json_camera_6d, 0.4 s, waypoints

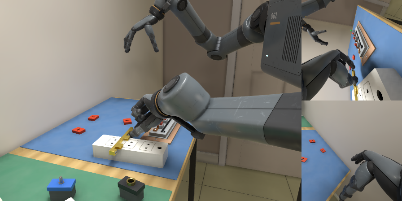R -37 -207 895, 1 95 30, -100 -1 8, 96, tips 17 -13 122, 29 106 123, 6 107 125, -18 107 121. L -42 76 603, -67 63 40, -11 45 -89, 13, tips 17 -26 124, 25 -67 125, 6 -44 75, -13 -40 67. Base. Camera 296, -1 -95 -30
{"right": {"position": [-0.037, -0.207, 0.895], "rotation": [-0.077, 0.297, -0.952, -0.997, -0.011, 0.077], "gripper": 0.096, "thumb": [0.017, -0.013, 0.122], "index": [0.029, 0.106, 0.123], "middle": [0.006, 0.107, 0.125], "ring": [-0.018, 0.107, 0.121]}, "left": {"position": [-0.042, 0.076, 0.603], "rotation": [0.735, 0.635, 0.237, -0.105, 0.452, -0.886], "gripper": 0.013, "thumb": [0.017, -0.026, 0.124], "index": [0.025, -0.067, 0.125], "middle": [0.006, -0.044, 0.075], "ring": [-0.013, -0.040, 0.067]}, "base": [0.000, 0.000, 0.000]}

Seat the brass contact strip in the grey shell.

{"right": {"position": [-0.037, -0.207, 0.895], "rotation": [-0.076, 0.297, -0.952, -0.997, -0.011, 0.076], "gripper": 0.096, "thumb": [0.017, -0.013, 0.122], "index": [0.029, 0.106, 0.124], "middle": [0.006, 0.107, 0.125], "ring": [-0.018, 0.107, 0.121]}, "left": {"position": [-0.043, 0.077, 0.603], "rotation": [0.733, 0.637, 0.238, -0.097, 0.444, -0.891], "gripper": 0.000, "thumb": [0.017, -0.035, 0.124], "index": [0.025, -0.058, 0.125], "middle": [0.006, -0.044, 0.075], "ring": [-0.013, -0.040, 0.067]}, "base": [0.000, 0.000, 0.000]}
